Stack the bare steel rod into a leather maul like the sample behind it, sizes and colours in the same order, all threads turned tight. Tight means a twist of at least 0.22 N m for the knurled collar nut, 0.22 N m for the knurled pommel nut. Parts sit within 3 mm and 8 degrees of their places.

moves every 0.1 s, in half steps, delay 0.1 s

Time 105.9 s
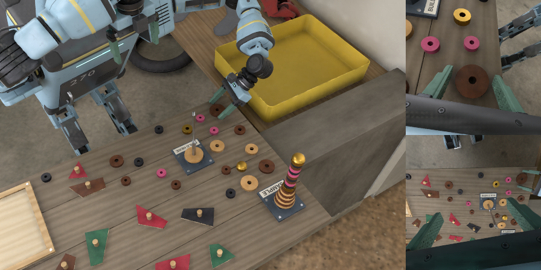C552 R462670448500600500574500567110e403642408 L517758477435571474462500593057e537695563

hold
hold
hold
L500482500
L500460498
L500446492500496500500
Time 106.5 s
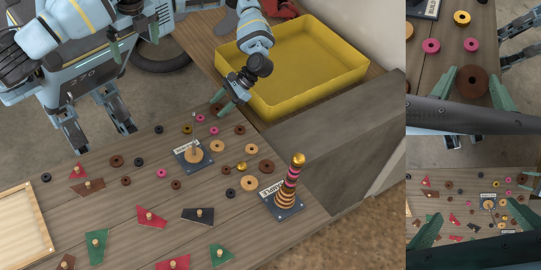C552 R462670448500600500574500567110e403642408 L517754477435571474462500593055e537693564

L498440484500494500500
L493432465500490500500
L491424447500488500500
L489420437500486500500
L490420433498484500500e504472466
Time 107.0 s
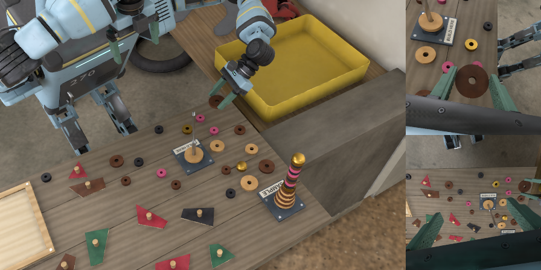C552 R462670448500600500574500567110e403642408 L515735466438571468454499589055e537686560

L490422433498484500500e503472462
L490422433500486500500e502466456
L490422433500486500500e499462455
L488422433500486500500
L488424433498486499500
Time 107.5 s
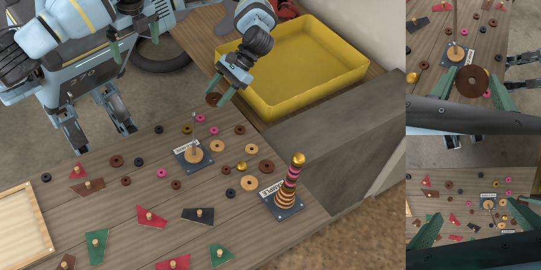C552 R462670448500600500574500567110e403642408 L512714448442571460442499582055e537677548

L486428434498486499500
L481440439500486500500
L476454446500488500500
L477474458500492500500
L481488474498496500500
